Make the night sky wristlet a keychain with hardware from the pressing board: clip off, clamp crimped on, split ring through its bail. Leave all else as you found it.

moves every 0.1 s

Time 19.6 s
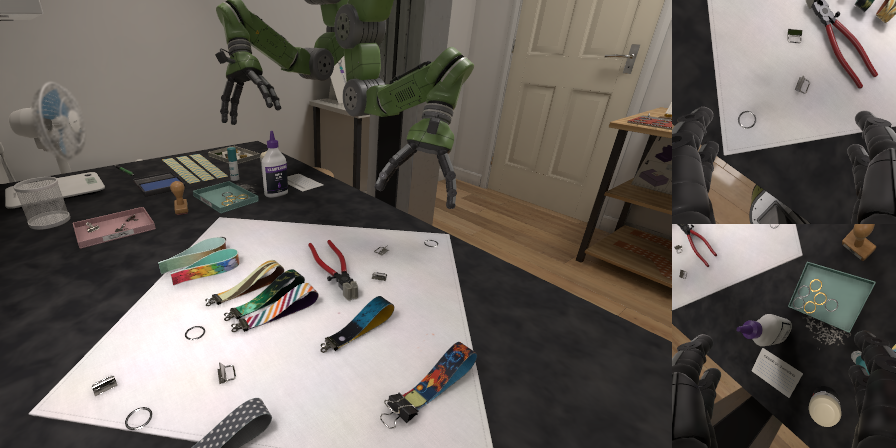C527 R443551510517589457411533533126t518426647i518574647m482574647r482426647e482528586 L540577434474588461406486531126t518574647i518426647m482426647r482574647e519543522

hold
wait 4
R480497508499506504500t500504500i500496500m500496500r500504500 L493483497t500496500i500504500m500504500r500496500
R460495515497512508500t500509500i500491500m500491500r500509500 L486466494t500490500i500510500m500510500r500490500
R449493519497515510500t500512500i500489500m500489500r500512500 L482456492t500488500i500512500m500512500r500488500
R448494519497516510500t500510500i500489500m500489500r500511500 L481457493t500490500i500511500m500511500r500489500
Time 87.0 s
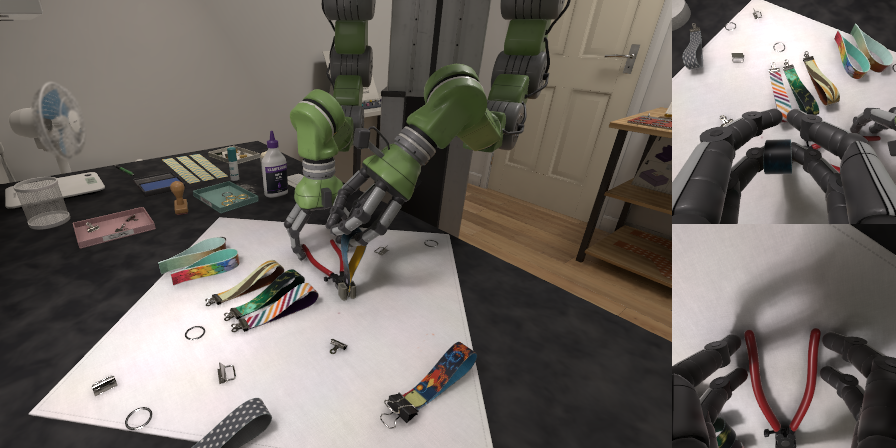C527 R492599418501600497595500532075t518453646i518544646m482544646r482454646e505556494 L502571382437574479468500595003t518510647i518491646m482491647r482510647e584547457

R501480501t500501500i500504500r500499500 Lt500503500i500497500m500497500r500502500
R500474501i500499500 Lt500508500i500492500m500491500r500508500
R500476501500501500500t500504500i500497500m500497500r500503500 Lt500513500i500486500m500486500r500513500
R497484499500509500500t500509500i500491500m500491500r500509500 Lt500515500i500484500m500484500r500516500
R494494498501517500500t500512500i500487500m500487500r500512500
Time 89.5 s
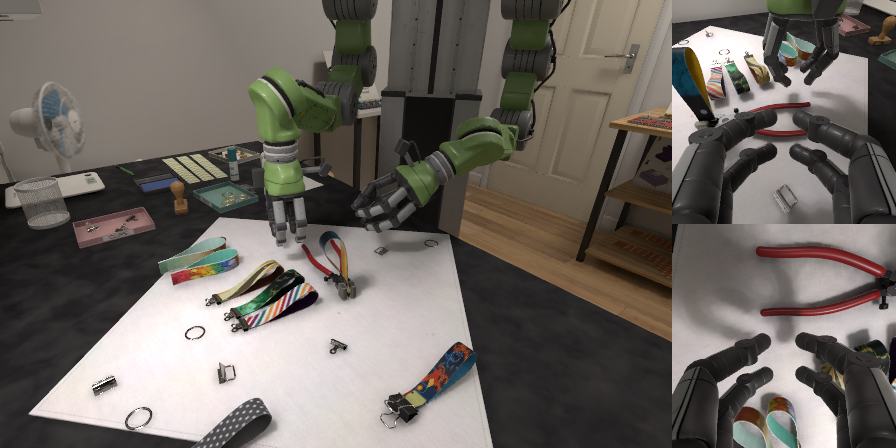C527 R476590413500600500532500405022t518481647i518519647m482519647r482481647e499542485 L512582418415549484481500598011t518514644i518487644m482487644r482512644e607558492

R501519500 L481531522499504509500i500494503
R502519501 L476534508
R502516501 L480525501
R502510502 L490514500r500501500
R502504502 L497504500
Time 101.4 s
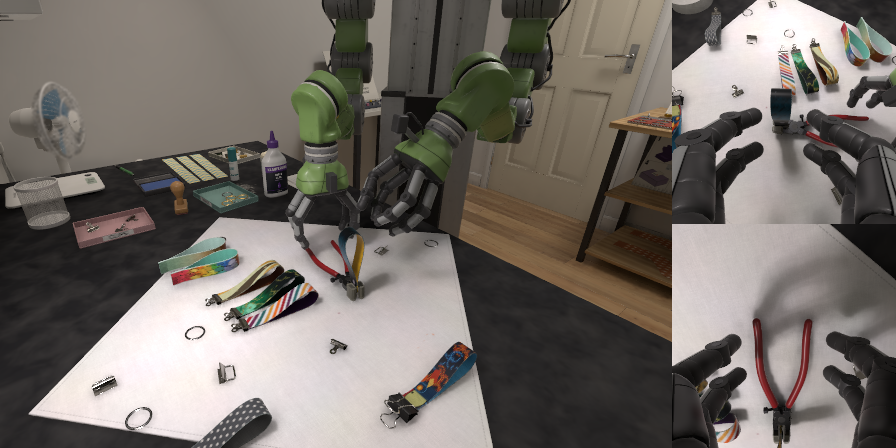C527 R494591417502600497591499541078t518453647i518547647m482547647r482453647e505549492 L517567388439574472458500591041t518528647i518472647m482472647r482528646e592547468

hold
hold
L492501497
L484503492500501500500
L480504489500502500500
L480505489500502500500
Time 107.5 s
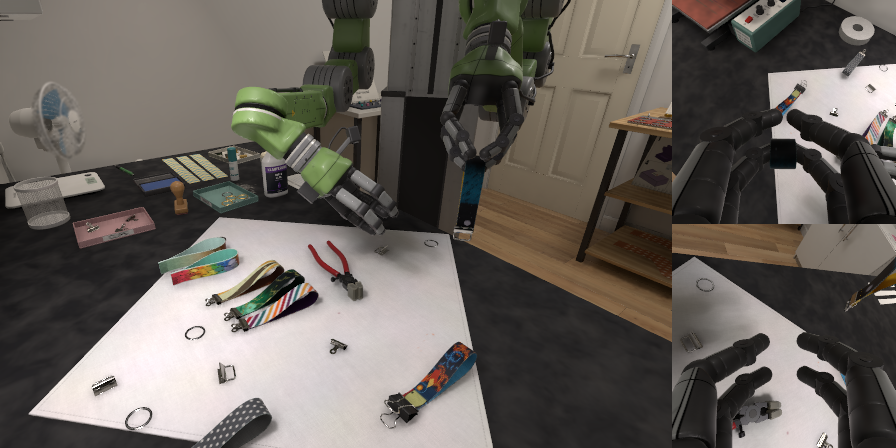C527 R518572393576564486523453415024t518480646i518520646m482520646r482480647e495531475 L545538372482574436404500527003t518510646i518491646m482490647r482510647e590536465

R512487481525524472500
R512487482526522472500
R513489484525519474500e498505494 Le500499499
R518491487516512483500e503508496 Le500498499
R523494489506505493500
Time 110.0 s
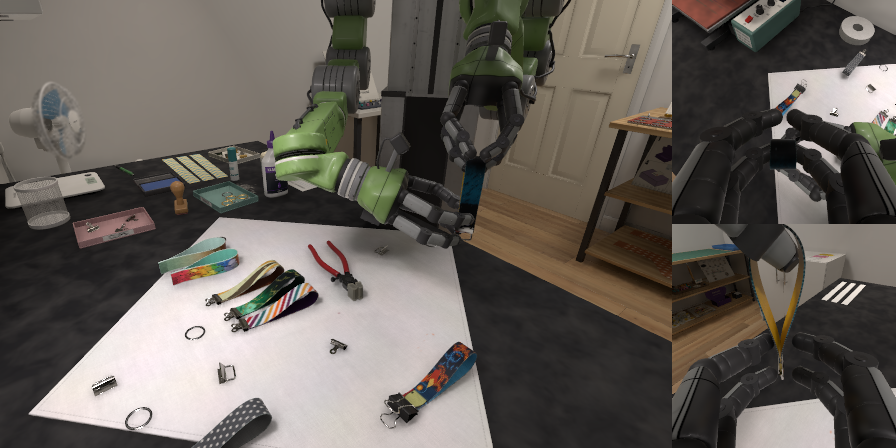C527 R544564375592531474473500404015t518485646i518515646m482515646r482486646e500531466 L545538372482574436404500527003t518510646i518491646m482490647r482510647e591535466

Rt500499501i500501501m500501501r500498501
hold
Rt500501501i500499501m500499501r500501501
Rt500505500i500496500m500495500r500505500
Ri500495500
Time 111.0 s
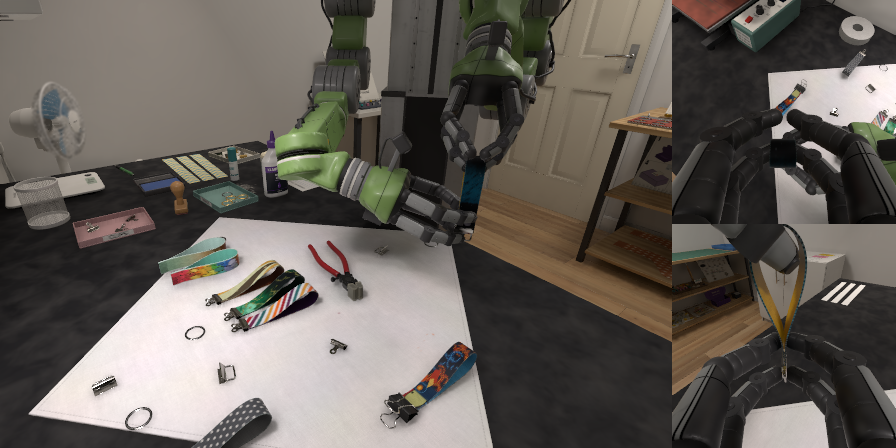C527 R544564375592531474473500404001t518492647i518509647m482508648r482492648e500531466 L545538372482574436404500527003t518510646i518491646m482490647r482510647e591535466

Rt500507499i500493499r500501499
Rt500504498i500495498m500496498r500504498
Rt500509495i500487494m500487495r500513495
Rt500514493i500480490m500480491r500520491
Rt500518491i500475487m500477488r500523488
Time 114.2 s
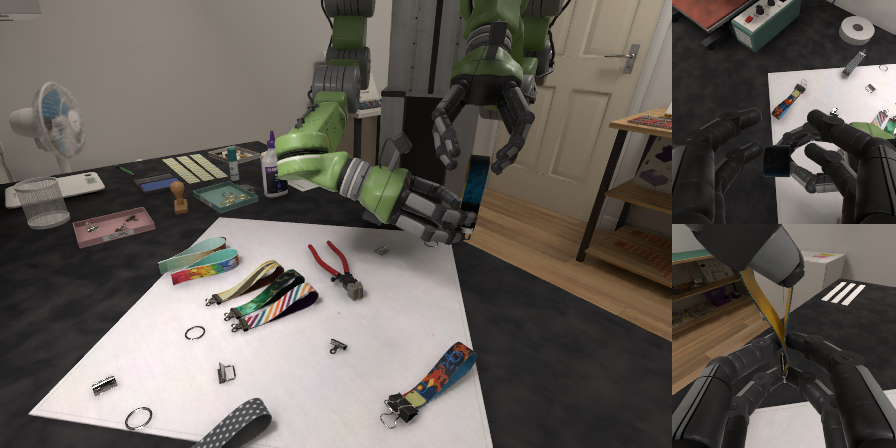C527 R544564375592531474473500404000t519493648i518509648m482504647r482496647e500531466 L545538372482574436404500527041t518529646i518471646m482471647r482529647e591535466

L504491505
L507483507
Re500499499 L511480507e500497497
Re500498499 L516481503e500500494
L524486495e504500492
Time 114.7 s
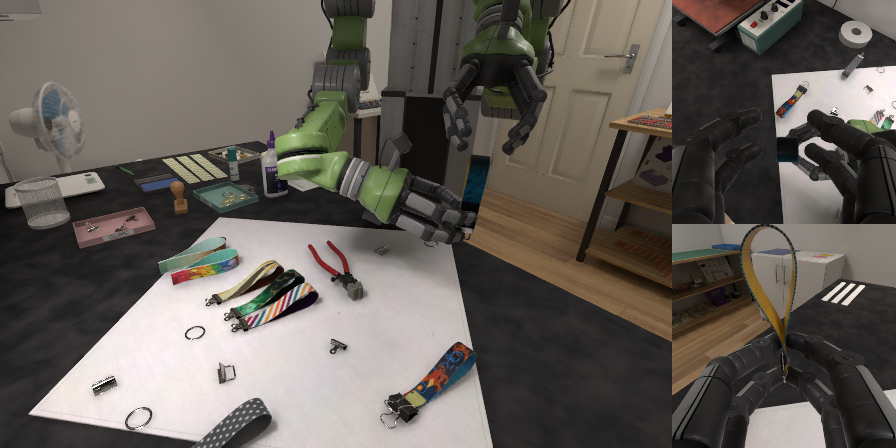C527 R544564375592531474473500404000t519493648i518509648m482504647r482496647e500530466 L548532374482574436404500527041t518529646i518471646m482471647r482529647e591534465

L532490487e507497493
R501500500 L539495482e510497492
L540496481e510497491
L527497487e507499493
L511498495e502499497
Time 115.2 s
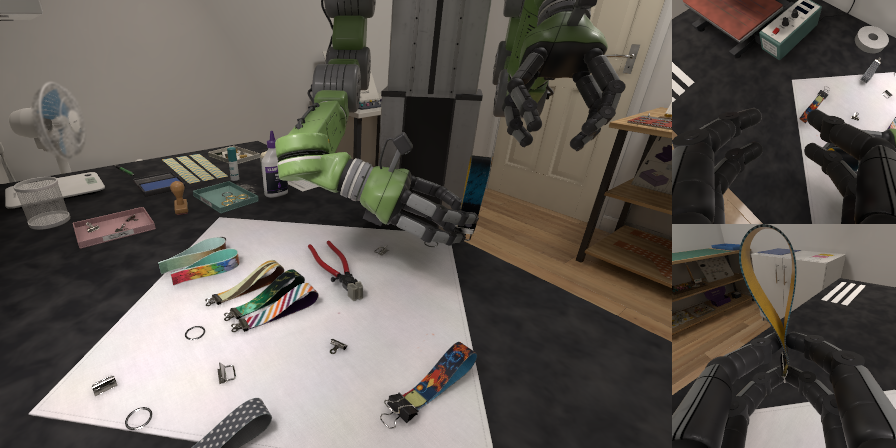C527 R545564375592531474473500404000t519493648i518509648m482504647r482496647e500530466 L566528366482575436404500527041t518529646i518471646m482471647r482529647e595532462

Le500501499
hold
hold
Lt500503501i500498501m500498501r500502501
R500499501 Lt500513503i500487503m500487503r500513503
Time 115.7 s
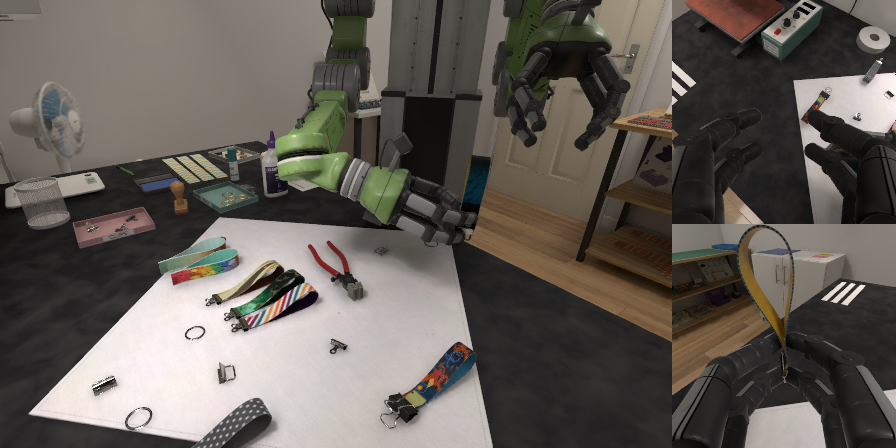C527 R545564375592531474473500404000t519493648i518509648m482504647r482496647e500530466 L567528366482574436404500527042t518529647i518471646m482471647r482529647e595532461

Lt500530503i500471503m500471503r500528503
Lt500535501i500463501m500461500r500534501
Lt500531497i500467497m500468497r500533497
Lm500480496
Lt500509497
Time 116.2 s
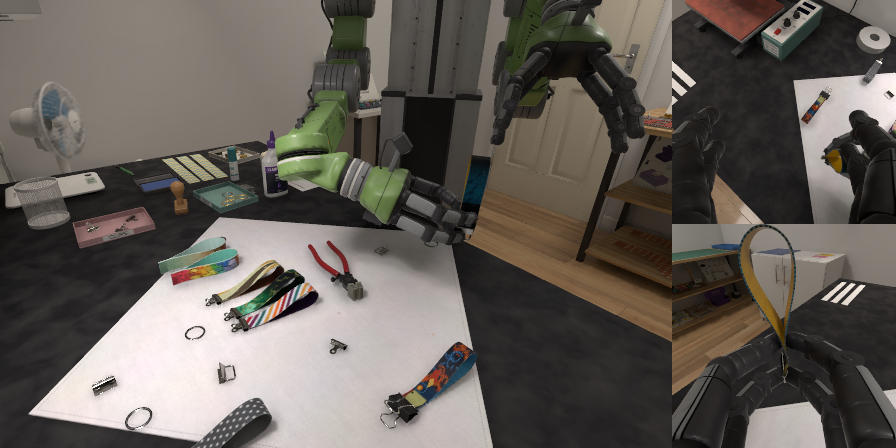C527 R545564375592531474473500404000t519493648i518509648m482504647r482496647e500530466 L567528366482574436404500527125t518571647i518429648m482429648r482570648e595532461

Lt500504499
Lt500502500
hold
L497508508501507495500t500488500i500506500m500505500r500495500
L491523521504520486500t500487500i500511500m500511500r500489500
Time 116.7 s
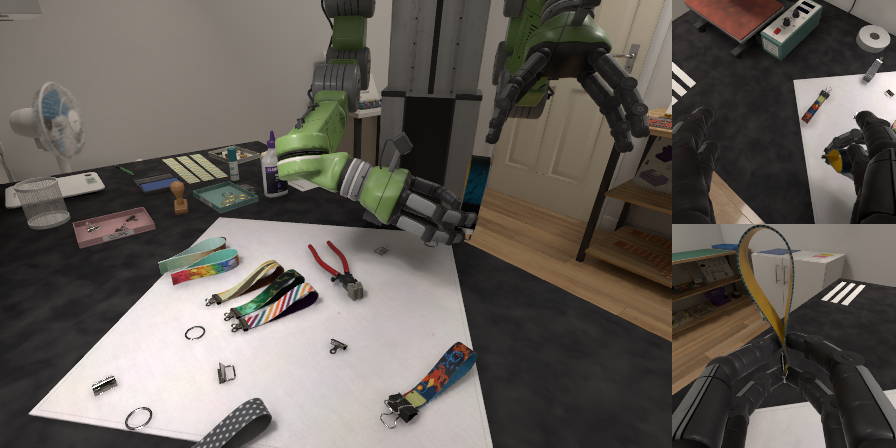C527 R545564375591531474473500404000t519493648i518509648m482504647r482496647e500530466 L567528366482575436404501528126t519575647i518427647m482426647r482574647e596532462

L487535531506530479500t500489500i500512500m500511500r500489500
L487537534507535478500t500493499i500511499m500511499r500490499
L488537534507536479500t500494500i500511500m500511500r500490500
L489536534507537480500t500495500i500512500m500511500r500489500
L489535534506538481500t500495500i500512500m500512500r500488500
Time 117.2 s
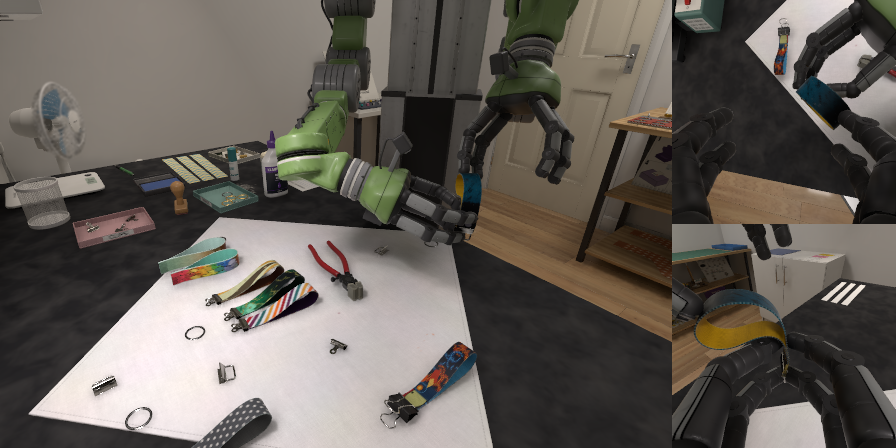C527 R545564375592531474473500404000t519493648i518509648m482504647r482496647e500530466 L561546381480587455437524574097t518558647i518445647m482444647r482557647e596536469

L490533535506538482500t500494500i500512497m500511499r500489500
L491532535506539483500t500492500i500512492m500511494r500489495
L492530535507539484500t500492500i500513486m500512489r500488490
L493529535507539485500t500491498i500512487m500513485r500488484
L493528535507539487500t500491494i500510491m500511489r500489488
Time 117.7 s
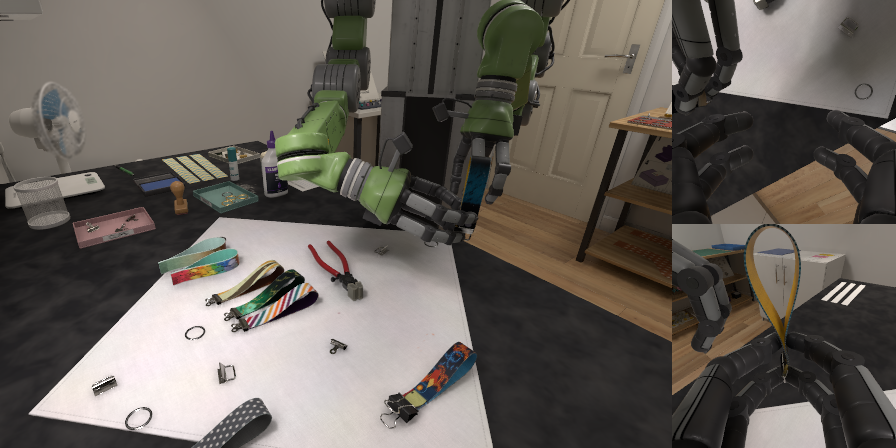C527 R545564375592531474473500404000t519493648i518509648m482504647r482496647e500530466 L556563399485596477507525597066t518547647i518465636m482463639r482538640e597539475

L494527535507540488500t500491491i500510496m500510494r500490493
L495526534507540489500t500490488i500503499m500508498r500491498
L496525534507540490500t500489489i500505500r500495499
L496524534507540491500t500491493r500496500e503497508
Re500503500 L497520527506532493500t500492497e503495506
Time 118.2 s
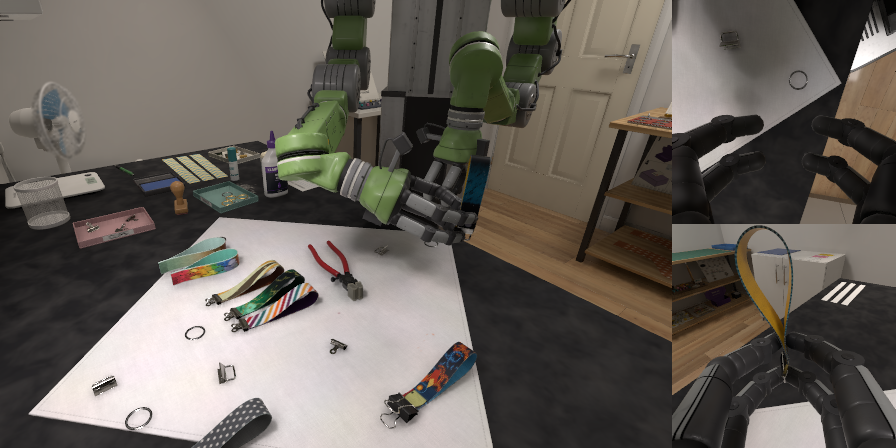C527 R545564375592531474473500404000t519493648i518509648m482504647r482496647e500529466 L553578419497600496577505563037t518529631i518476631m482476630r482524630e599540480

L499513514504516497500t500504502m500502500r500498500
L500509505502504499500t500501499i500503499m500503499r500497499
L500506501t500498499i500501500m500500501r500499500
L500507500i500502499m500501499r500498499
L500507500t500495500i500498501m500499501r500501501
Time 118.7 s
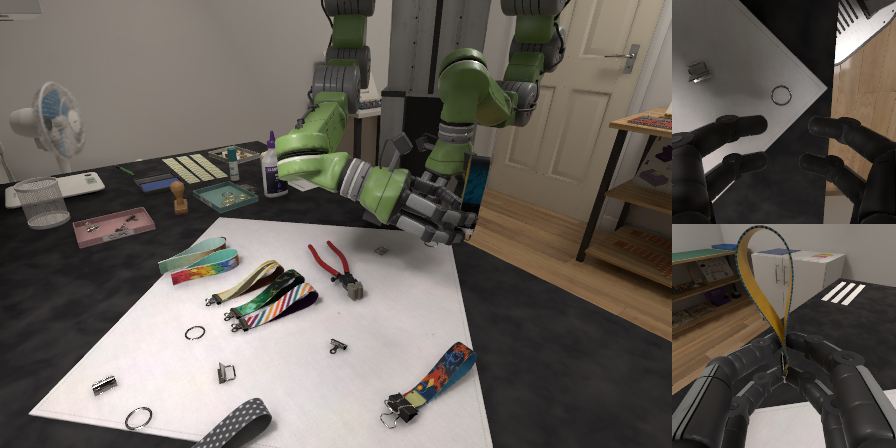C527 R545564375591531474473500404000t519493648i518509648m482504647r482496647e500531466 L553584423500600500586500552031t518526630i518479630m482478630r482522630e599540481

L500506501t500497500m500499500
L500506501
L500506501i500499500r500501500
L500507501
L500507501
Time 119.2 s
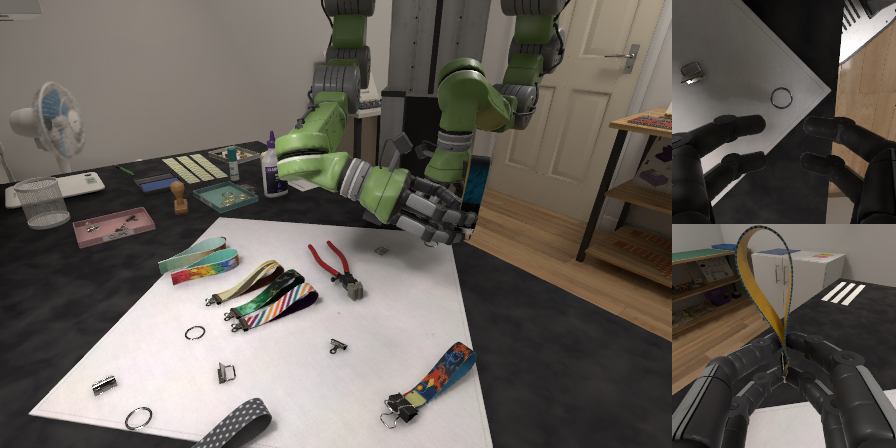C527 R545564375591531474473500404000t519493648i518509648m482504647r482496647e500531466 L553587423500600500586500552030t518523630i518477631m482477631r482523631e600542481

L501507501
L501507501
L500507501
L500506501
L500507501
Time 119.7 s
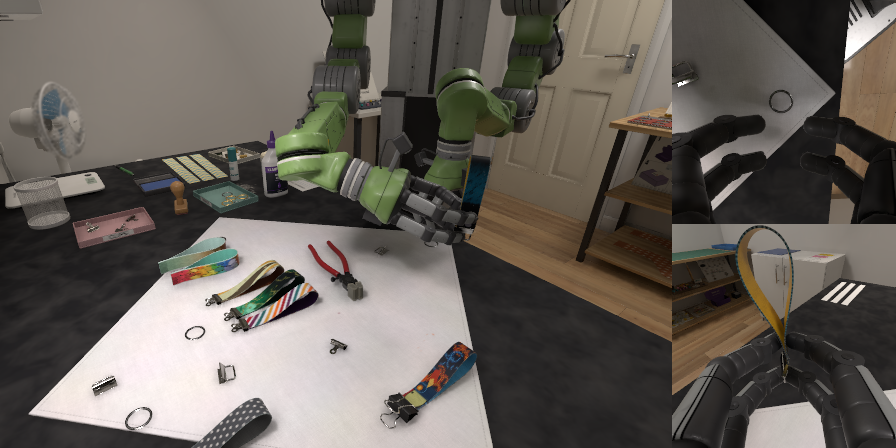C527 R545564375591531474473500404000t519493648i518509648m482504647r482496647e500531466 L553591423500600500586500552030t518523630i518477631m482477631r482523631e600544481

L500507500
L500507500
L500505501
hold
hold
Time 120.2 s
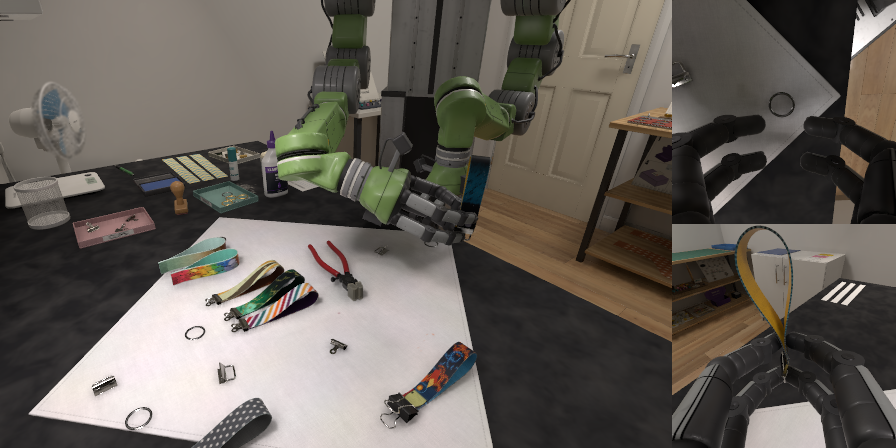C527 R545564375592531474473500404000t519493648i518509648m482504647r482496647e500531466 L553594422500600500586500552030t518523630i518477631m482477631r482523631e600545482

hold
hold
L498511501500501500500
L496521500
L497522500
L499515500
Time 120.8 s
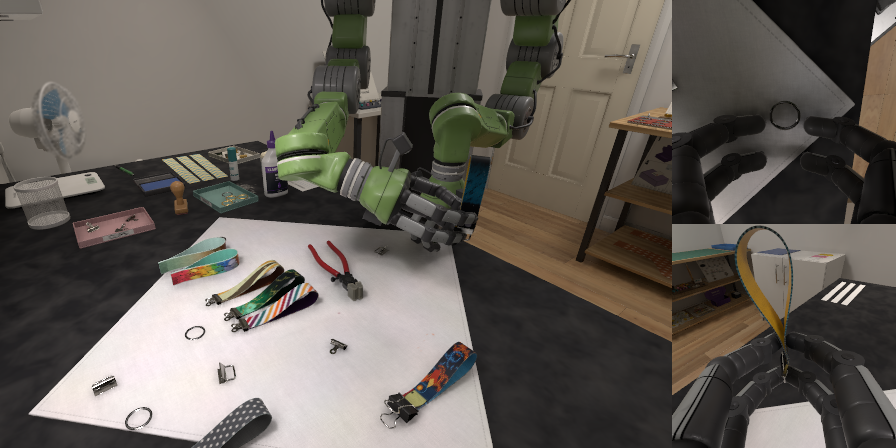C527 R545564375591531474473500404000t519493648i518509648m482504647r482496647e500531466 L552601422500600501586499551030t518523630i518477631m482477631r482523631e600548481

L500510501
L500507501
hold
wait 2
Lt500497500i500502500m500502500r500498500
Lt500495500i500505500m500504500r500495500
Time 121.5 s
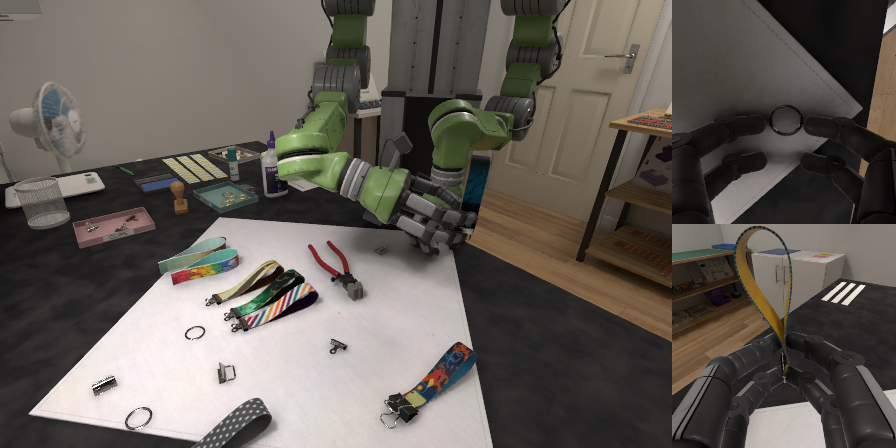C527 R545564375592531474473500404000t519493648i518509648m482504647r482496647e500531466 L551603422500600500586500551030t518523630i518477630m482477630r482523630e600549482

hold
Lt500497501i500504501m500504501r500496501
Lt500502501i500499501m500504501r500496501
Lt500502500m500504500r500495500
Lm500505500r500495500
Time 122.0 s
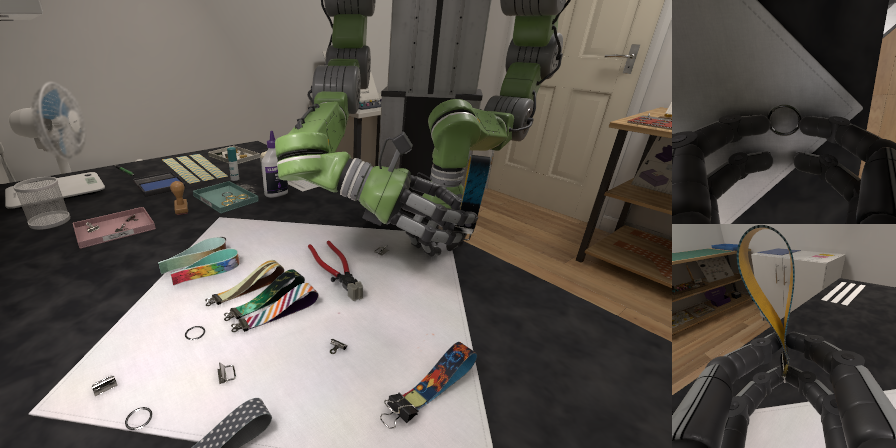C527 R545564375592531474473500404000t519493648i518509648m482504647r482496647e500531466 L551603422500600500586500551023t518520631i518480630m482483630r482516630e600549481

Lm500505500r500495500
Lm500505500r500495500
Lm500505500r500495500
Lm500504500r500496500
Lm500504501r500496501
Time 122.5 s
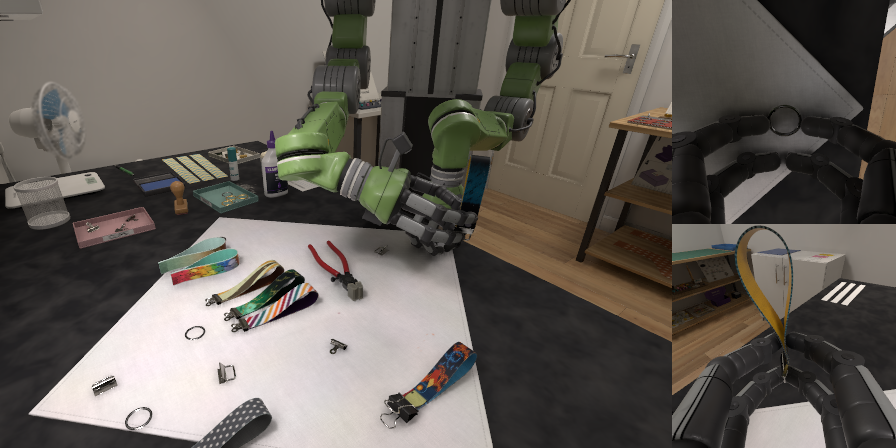C527 R545564375592531474473500404000t519493648i518509648m482504647r482496647e500531466 L551603422500600500586500551024t518521630i518480630m482490630r482509630e600549482

Lm500504501r500496501
Lm500504501r500496501
Lt500495500i500503500m500502499r500498499
L501502502500500500500t500493499i500507498m500505497r500495497
Lt500491497i500510496m500508495r500492495
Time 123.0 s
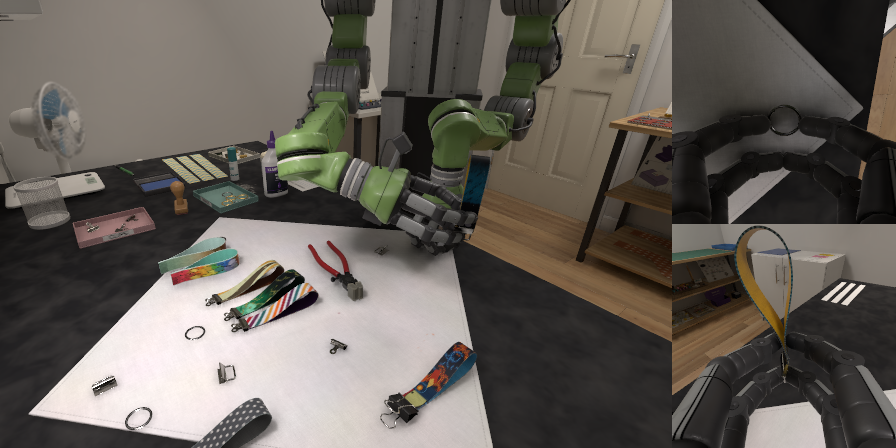C527 R545564375592531474473500404000t519493648i518509648m482504647r482496647e500531466 L551603422500600500586500551022t518519630i518481631m482493630r482506630e600549482

Lt500494498i500507497m500505497r500495497
hold
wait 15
L500499501
L500495501
L500490501
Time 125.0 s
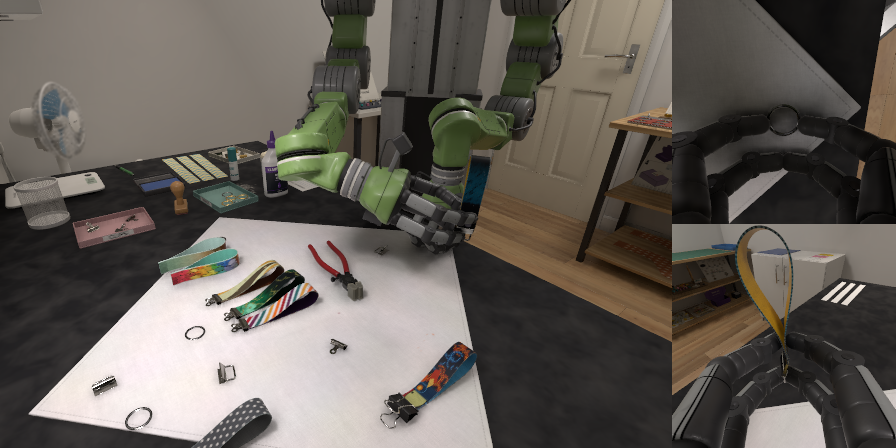C527 R545564375592531474473500404000t519493648i518509648m482504647r482496647e500531466 L551602422500600500586500551022t518518631i518480631m482494630r482506630e600549482

L500486501i500509497m500506497r500495497
L501485501t500494497i500510496m500506496r500494496
L501487501
L500492501t500492496i500511494m500508495r500492495e499500498
Le498502498
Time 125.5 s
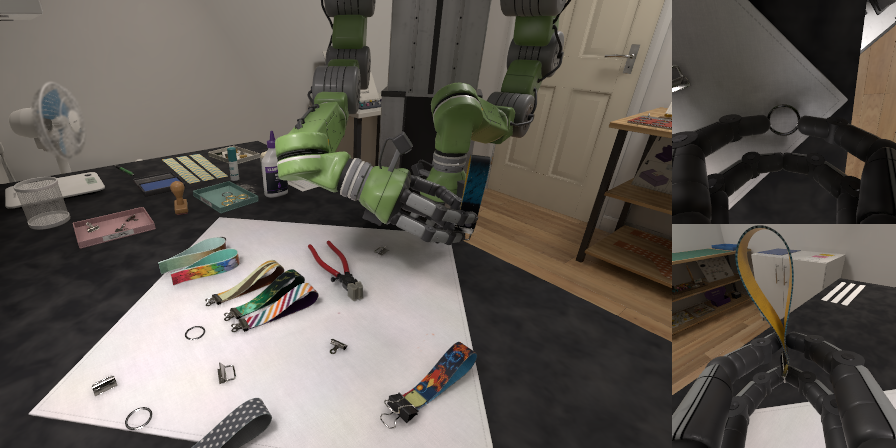C527 R545564375591531474473500404000t519493648i518509648m482504647r482496647e500531466 L551596422500600500586500551022t518518631i518480631m482494630r482505630e600547481

Lt500491495i500513493m500509494r500491494
hold
Li500515492m500511493r500489493
Lt500490494m500512493r500488493
hold
Lt500489493i500517491m500513491r500487491
L501492498
L503479492t500488493i500518490m500515490r500486490
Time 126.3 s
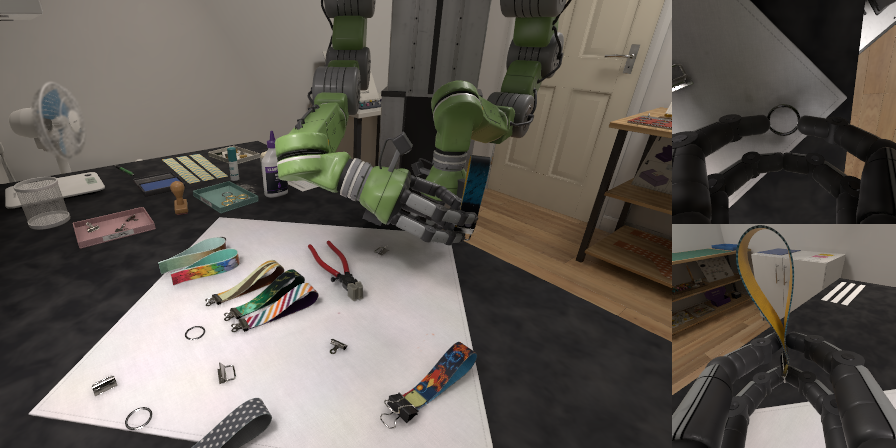C527 R545564375592531474473500404000t519493648i518509648m482504647r482496647e500531466 L551596422500600500586500551022t519518631i518480631m482494630r482505630e600547481

R496496505499500498500 L502469488t500487493i500519490r500485490
R488490512498500495500 L500467487t500487492i500520489m500516489r500484489
R482486517498500493500 L496472488507502505500
R480485519498500491500t500510495m500488494r500512494 L491479488519506515500t500486491i500521488m500517488r500483488
R480485519498500491500t500512494i500483492m500486493r500514493 L487485486527507524500t500485491i500522487m500518487r500482487
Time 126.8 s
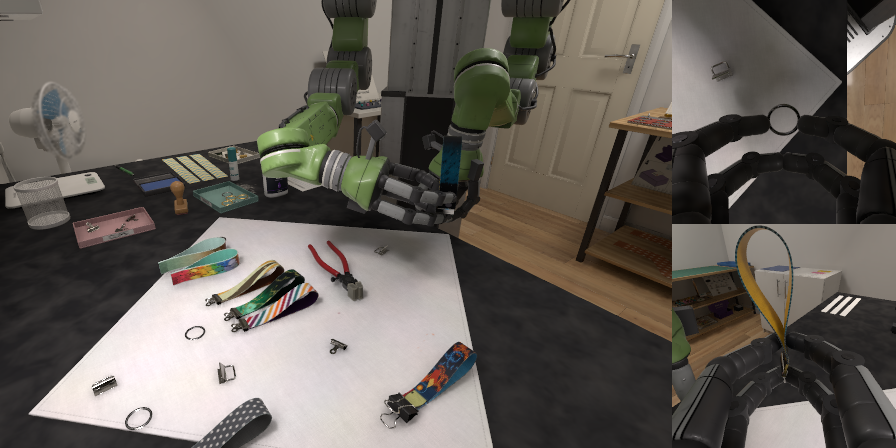C527 R538559380594522473472500404000t519493648i518509648m482504647r482496647e498532471 L550582416491599512588502548021t519518631i518480631m482494630r482505630e595538472

R480485518497500491500t500513493i500481491m500485492r500516492 L485487484528505529500
R480485518497499491500t500514493i500479490m500483491r500517491 L484488483526502532500
R480486519497499491500t500516492i500477489m500481490r500519490 L485489482524499535500e502494458
R480485520497499491500t500517491i500476487m500479488r500521488e494497508 L487489480521496536500e506502460
R481485520498499491500 L489489477519493537500e508506464
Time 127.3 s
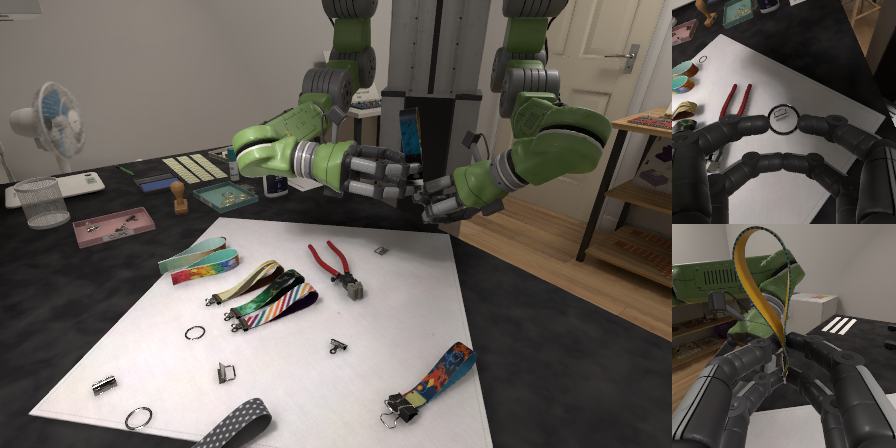C527 R527550390596505472472500404000t518493648i518509648m482504647r482497647e495533478 L540574406439559552578533553021t520518631i518480631m482494630r482505630e595531451

R485487515498499493500m500480489 L492489474516490538500
R492494508499499496500i500476488 L496490471514487538500
L498490470512484537500
Rt500513494i500482492m500485493r500515493 L500491472510481536500
Rt500509496i500487495m500490496r500510496 L496493480507483528500
